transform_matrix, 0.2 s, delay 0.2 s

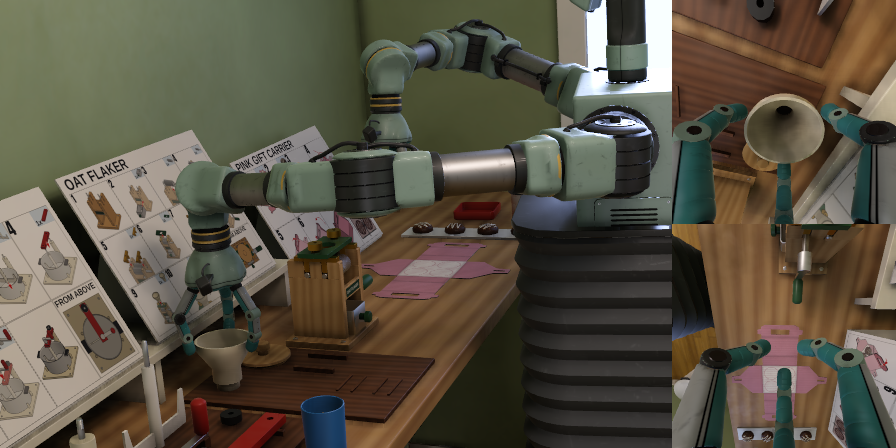R 466 -149 212, 2 13 -99, 80 -60 -6, 35, tips 0 -26 147, 22 13 147, -22 13 146. L 644 300 91, 0 0 -100, 76 65 0, 91, tips 0 55 147, 47 -27 147, -45 -26 147. Base. Camera 17 1798 670, 27 -93 -25, -96 -25 -9
right matrix: 0.604 0.797 0.024 0.466 0.789 -0.601 0.126 -0.149 0.115 -0.057 -0.992 0.212; gripper: 0.035; thumb: 0.000 -0.026 0.147; index: 0.022 0.013 0.147; middle: -0.022 0.013 0.146
left matrix: -0.651 0.759 0.000 0.644 0.759 0.651 -0.003 0.300 -0.002 -0.002 -1.000 0.091; gripper: 0.091; thumb: 0.000 0.055 0.147; index: 0.047 -0.027 0.147; middle: -0.045 -0.026 0.147
base: 0.000 0.000 0.000

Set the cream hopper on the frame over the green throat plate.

right matrix: 0.606 0.796 0.004 0.430 0.796 -0.606 0.012 -0.232 0.012 -0.004 -1.000 0.205; gripper: 0.036; index: 0.022 0.014 0.147
left matrix: -0.650 0.760 0.000 0.643 0.760 0.650 -0.003 0.300 -0.003 -0.002 -1.000 0.091; gripper: 0.072; thumb: 0.000 0.051 0.147; index: 0.041 -0.024 0.147; middle: -0.044 -0.025 0.146
